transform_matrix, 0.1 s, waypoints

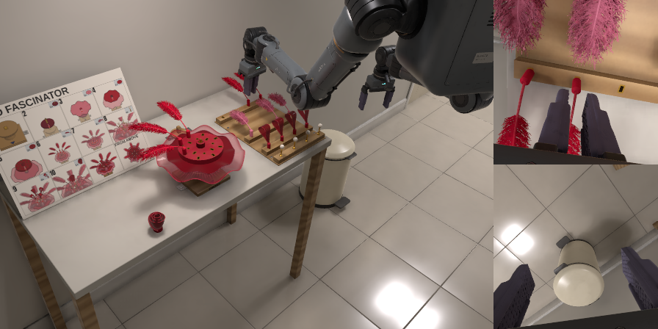R 509 -126 822, 0 0 -100, 0 100 0, 94. L 576 360 886, 6 3 -100, -51 86 0, 17. Base. Camera -804 737 1703, 75 -21 -63, -23 -97 5
right matrix: -1.000 0.000 0.000 0.509 0.000 1.000 0.000 -0.126 0.000 0.000 -1.000 0.822; gripper: 0.094
left matrix: -0.858 -0.510 0.060 0.576 -0.509 0.860 0.034 0.360 -0.069 -0.002 -0.998 0.886; gripper: 0.017
base: 0.000 0.000 0.000

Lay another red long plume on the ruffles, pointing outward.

right matrix: -1.000 0.000 0.000 0.509 0.000 1.000 0.001 -0.126 0.000 0.001 -1.000 0.822
left matrix: -0.858 -0.509 0.063 0.576 -0.508 0.860 0.034 0.360 -0.071 -0.003 -0.997 0.871
